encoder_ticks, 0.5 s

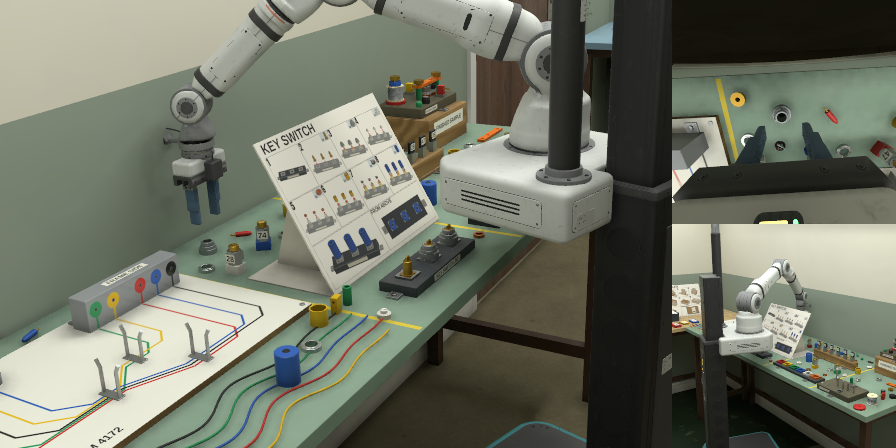R joints -42 61 71 0 48 24, 556 446 83, 0 -1 -100, 31 -95 1, 51. Torso joints 598. Base. Camera -903 1364 683, 71 -61 -35, -67 -74 -6
1570,2745,2856,2046,2596,2320,51,598,0,0,2048

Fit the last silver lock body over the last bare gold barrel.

1568,2755,2845,2047,2595,2322,51,598,0,0,2048
